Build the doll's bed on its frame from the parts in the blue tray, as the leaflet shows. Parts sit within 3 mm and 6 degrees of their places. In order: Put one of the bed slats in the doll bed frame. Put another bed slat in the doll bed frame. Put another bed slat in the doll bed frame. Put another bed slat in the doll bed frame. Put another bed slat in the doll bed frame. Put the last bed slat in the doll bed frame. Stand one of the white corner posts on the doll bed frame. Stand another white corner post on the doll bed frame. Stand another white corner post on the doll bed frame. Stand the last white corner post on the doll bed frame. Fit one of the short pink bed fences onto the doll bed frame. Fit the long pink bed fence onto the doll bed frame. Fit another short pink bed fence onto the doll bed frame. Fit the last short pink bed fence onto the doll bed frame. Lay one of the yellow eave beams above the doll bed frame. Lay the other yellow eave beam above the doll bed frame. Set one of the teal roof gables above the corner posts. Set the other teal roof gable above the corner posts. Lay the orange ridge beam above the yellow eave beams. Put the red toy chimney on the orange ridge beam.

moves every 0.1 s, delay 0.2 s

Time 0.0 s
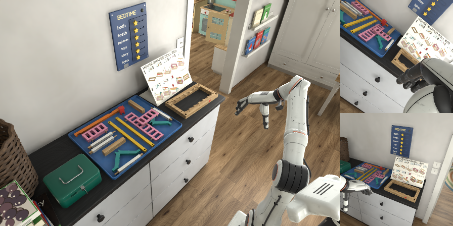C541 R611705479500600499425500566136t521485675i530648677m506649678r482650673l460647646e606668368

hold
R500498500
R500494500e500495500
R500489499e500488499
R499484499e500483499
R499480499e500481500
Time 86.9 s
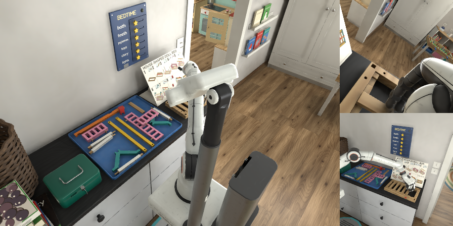C541 R559753605503600502576497565003t520553676i533575678m509581679r485561580l469559572e533657479

R503502500
R502501500
R502499500
R502499500
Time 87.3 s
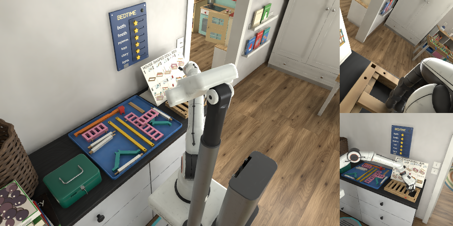C541 R560754605502600502576497565003t520553676i533575678m509581679r485561580l469559572e533658480

hold
R501500499
R500500499
R499500498
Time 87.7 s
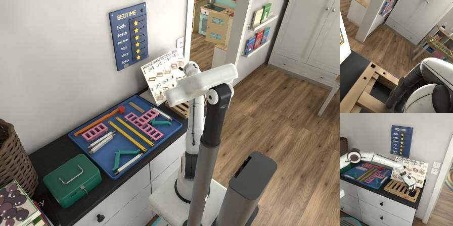C541 R560754605502600502576497565004t520552676i533574678m509580679r485561580l469559572e534659480

hold
hold
Rt502511497m500494497
Rt502508498i500500499m500496498r500499502l501499502
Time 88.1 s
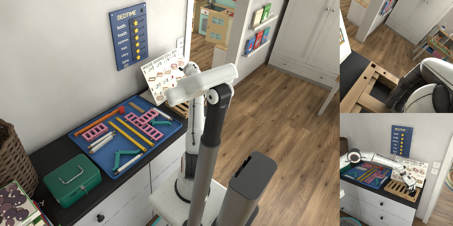C541 R560754605502600502576497565004t520553676i533575678m509580679r485561580l469559572e534658480

Rt502502499i500504500m500500499r500499505l501499505
Rt501498500i500507500m500502499r500497512l502496508
Rt501497500m500502499l501498509
Rt501497501m500502500l500499506
Rt501497501r500500503l500500503
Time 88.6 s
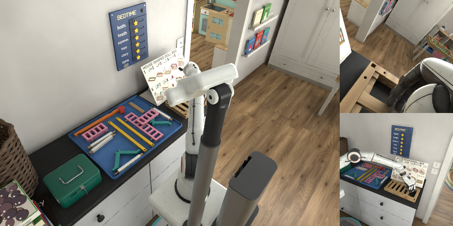C541 R560754605502600502576497565007t521552676i533580677m509581678r486558589l470556580e533658480

hold
hold
hold
R499487498
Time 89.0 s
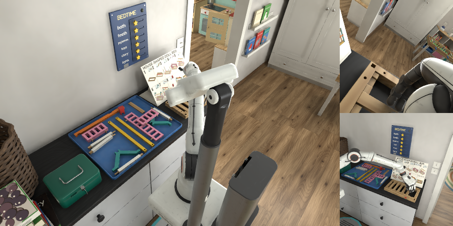C541 R560754605502600502576497565011t521550677i533582677m509583678r486557593l470555584e533658480

R496476497
R484471492498501499500
R469477485496502499500t500501500
R454487480496502499500
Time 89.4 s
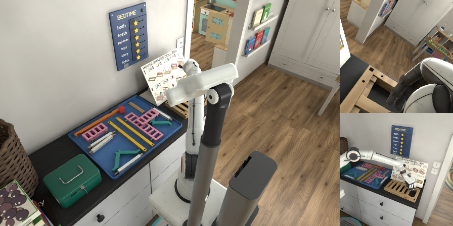C541 R559748604502600502576497565012t522549677i533582678m509583678r486557593l470555584e533656479

R447497477496502498500i500501501
R444503476495502498500
R444502476495501498500
R445500474496501498500
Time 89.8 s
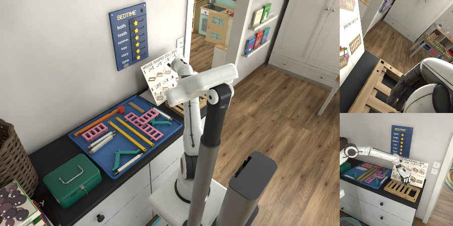C541 R539744596505600497578498563012t522550677i533583678m509583678r486557593l470555584e525651475

R446498472496502499500
R446496470496502500500
R447495470496502500500
R449493469
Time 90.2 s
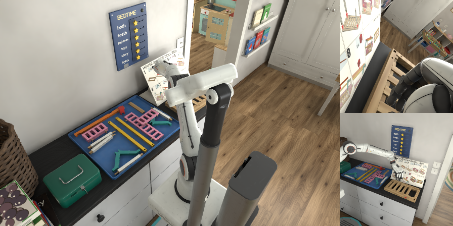C541 R515744585507599492579499561012t522550677i533583679m509583678r486557593l470555584e514648471

R450493469497501501500
R455494472497501501500
R461495477497501502500
R468496481498500502500
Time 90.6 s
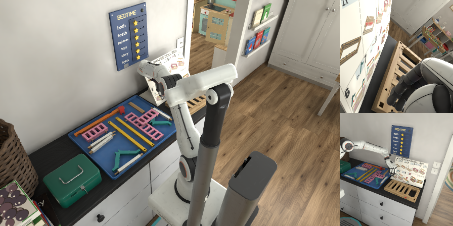C541 R493741572507599489581501559012t522550677i533583678m509583678r486557593l470555584e505645465

R471497484
R472498487499499501500
R471499489500498502500
R471500491501498502500
